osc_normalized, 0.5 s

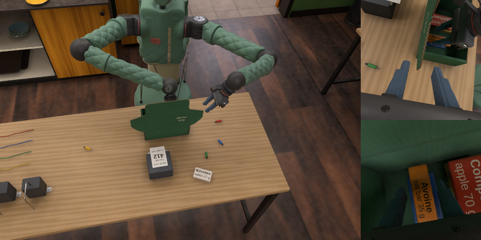R 820 85 53, 52 10 -85, 20 -98 0, 46. L 845 254 236, 11 -57 -81, -98 -20 0, 35. Base. Camera 1783 81 1423, -58 3 -81, 0 100 4

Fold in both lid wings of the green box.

[-0.025, -0.179, 0.643, 0.013, 0.016, 0.290, 0.17, -0.003, 0.000, 0.002, 0.000, 0.000, 0.000, 0.36, 0.000, 0.000, 0.000]
